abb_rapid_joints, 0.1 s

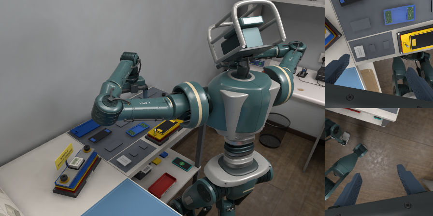R joints 118 61 -108 136 -76 85 18, 308 -210 189, 0 0 -100, 82 -57 0, 69. L joints 34 105 -12 130 -66 99 -144, 273 370 260, 0 0 -100, 0 -100 0, 110. Torso joints 419. Base. Camera -657 646 849, 77 -35 -54, -41 -91 2
T_ROB_R: MoveAbsJ [118.0,60.8,-107.6,136.3,-75.6,85.4,17.6], vmax, fine, tool0;
T_ROB_R: g_MoveTo 69.0;
T_ROB_L: MoveAbsJ [34.0,104.7,-12.4,130.3,-65.9,98.6,-143.7], vmax, fine, tool0;
T_ROB_L: g_MoveTo 110.0;
Set_torso [419.1];
Set_base [0.0,0.0,0.0];

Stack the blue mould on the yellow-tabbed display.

T_ROB_R: MoveAbsJ [118.0,60.6,-107.6,136.2,-75.6,85.4,17.7], vmax, fine, tool0;
T_ROB_L: MoveAbsJ [34.3,104.9,-12.8,130.3,-65.9,98.4,-143.9], vmax, fine, tool0;
Set_base [0.0,0.0,-2.6];
